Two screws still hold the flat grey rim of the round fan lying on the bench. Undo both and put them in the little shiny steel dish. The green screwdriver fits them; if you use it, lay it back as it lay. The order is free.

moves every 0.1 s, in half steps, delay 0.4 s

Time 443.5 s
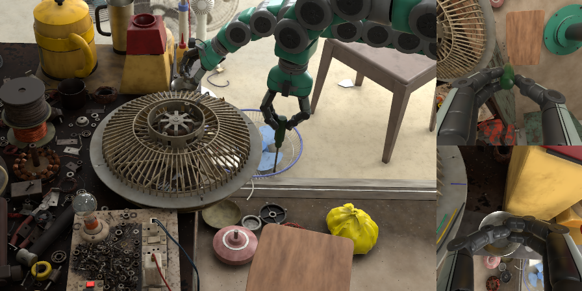C542 R480783624433573509485475596000t500493629i512504631m488503630e587720602 L540729513497600501595504468012t500514645i512485646m488487646e594639482

Rt500500501i500499500m500499500
Rt500499500i500501500m500501500
Rt500498500i500502500m500502500
Rt500497500i500503500m500503500
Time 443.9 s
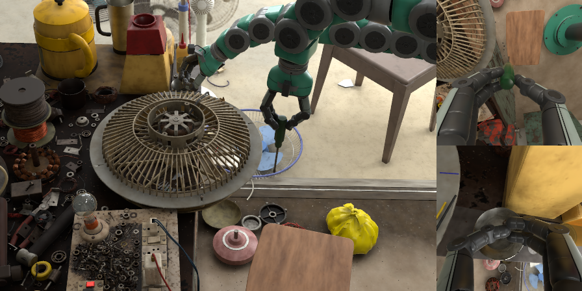C542 R479787625432573509485475596000t500493629i512504631m488503630e586723602 L540729513497600501595504468012t500514645i512485646m488487646e594639482

Rt500495500i500506500m500506500
Rt500493500i500509500m500509500 Lt500481491i500516494m500513495
Rt500495500m500508500
hold
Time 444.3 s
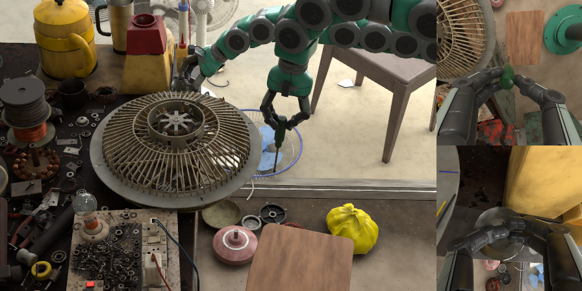C542 R479787625432573509485475596000t500491629i512505631m488505631e587723602 L540729513497600501595504468012t500514645i512485646m488487646e594639482

hold
hold
hold
hold
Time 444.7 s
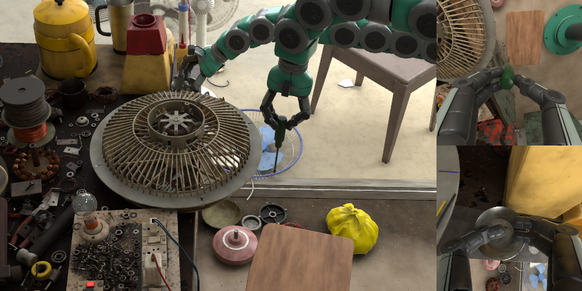C542 R479787625432573509485475596011t500485630i512513631m488513631e587723602 L540729513497600501595504468012t500514645i512484646m488487646e594639482

hold
R500490500 L499498486
R502478500 L500498465
R502462500 L500500437
R504450497500502500500 L501500418e504492432
R506440487498510498500 L501500406e504492424
R509434474494520499500e502422459 L501498406t500479489i500519492m500515493e506492426
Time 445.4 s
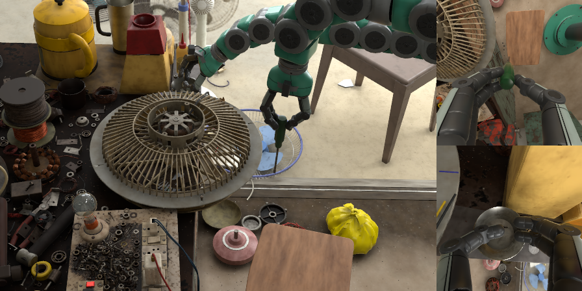C542 R479785625432573509485475596012t500485630i512514631m488514631e587722602 L540729511496600501595504468012t500514645i512484646m488487646e594639480

R511430449489536498500e499414429 L501498406t500476487i500521491m500517492e505494432
R516424432486552499500e495404399 L500500413t500474486i500523490m500519491
R514424414484560501500 L499500429t500476487i500521491m500518492
R514422414483562505500 L501500449t500482491i500517493m500513494
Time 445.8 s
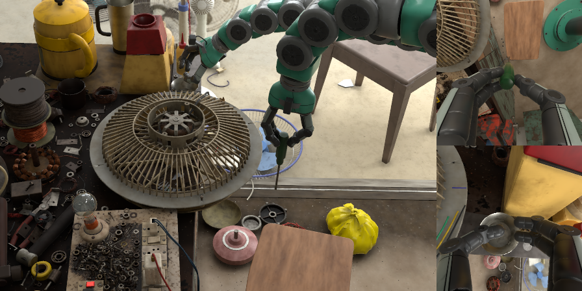C542 R481774622433573512492477597012t500485630i512514631m488514631e587710598 L539729492496600502595504468011t500514645i512484646m488487646e595637465

R512422414485564509500 L501498473i500516493
R514424410488564510500 L500498490498500500500
R509438405490556512500 Lm500513495
R501456398494542509500
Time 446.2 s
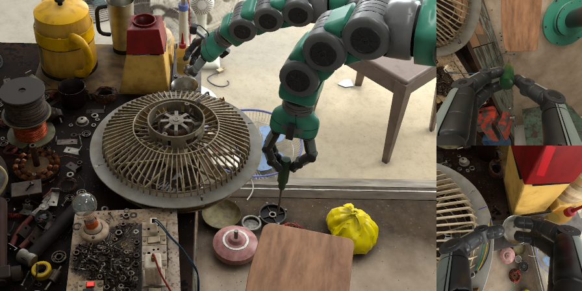C542 R484758607439574528530489595012t500485630i512514631m488514631e587691576 L539729477497600501595504468011t500514645i512484646m488487646e596636454

R490480392497524505500
R482498385
R478510384
R478510382
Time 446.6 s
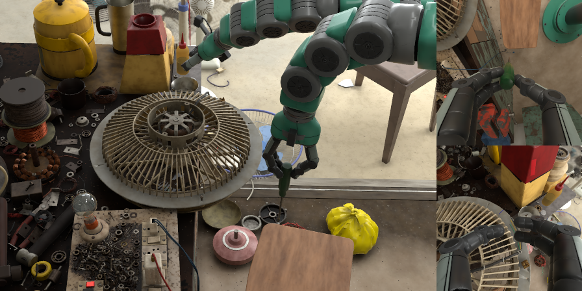C542 R486746589447572544563499578012t500485630i512514631m488514631e586685555 L539729476497600501595503468011t500514645i512484646m488487646e597636454

R482516393
R483522412
R489526443
R494526471
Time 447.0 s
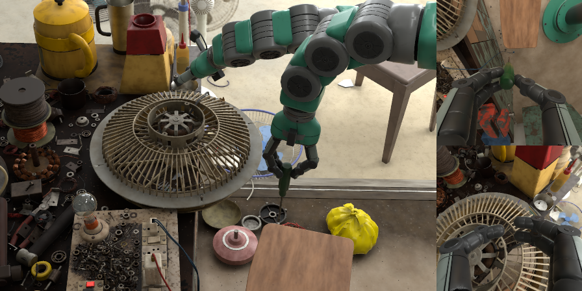C542 R483745568448572545566500575012t500485630i512514631m488514631e581696540 L539729476496600500595504468012t500514645i512484646m488487646e597636454

R497518493
hold
R500500500
hold
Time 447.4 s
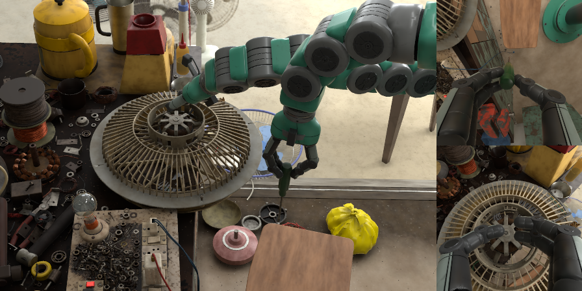C542 R480750553448572546566500575012t500485630i512514631m488514631e578707530 L539729476496600501595504468012t500514645i512484646m488487646e597636454

hold
Rt500492505i500507505m500507505
Rt500467513i500532514m500533514
Rt500435507i500563510m500563510
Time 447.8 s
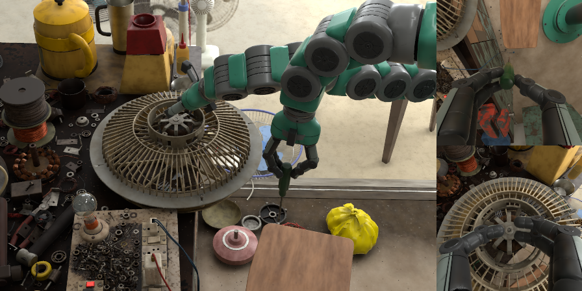C542 R480751552448572546566500575012t500485630i512514631m488514631e578708530 L539729476496600501595504468012t500514645i512484646m488487646e597636454

Rt500426492i500575494m500575494
Rt500446485i500555486m500555486
hold
Rt500490492i500513491m500513491
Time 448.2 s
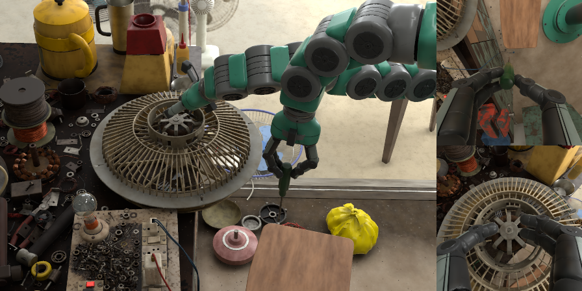C542 R480751552448572546566500575073t500454643i512544645m488544645e578708530 L539729476496600501595504468012t500514645i512484646m488487646e597636454

hold
Rt500500499i500499500m500499500
R500508500t500506506i500490506m500490506
R498516500t500511510i500487508m500487508
